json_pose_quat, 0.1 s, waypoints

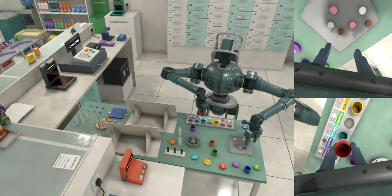R 319 -82 141, -15 13 -98, 67 74 -1, 37. L 460 296 86, 1 2 -100, -70 72 1, 58. Base. Camera 1740 147 1335, -72 -36 -60, -41 91 -6
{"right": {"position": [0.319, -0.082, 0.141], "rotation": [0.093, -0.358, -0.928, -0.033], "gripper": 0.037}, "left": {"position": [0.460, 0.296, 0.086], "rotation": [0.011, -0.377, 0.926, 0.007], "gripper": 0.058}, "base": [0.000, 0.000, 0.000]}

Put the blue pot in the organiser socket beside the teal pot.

{"right": {"position": [0.309, -0.036, 0.131], "rotation": [0.093, -0.358, -0.928, -0.034], "gripper": 0.031}, "left": {"position": [0.508, 0.298, 0.085], "rotation": [0.027, -0.405, 0.914, 0.015]}, "base": [0.000, 0.001, 0.000]}
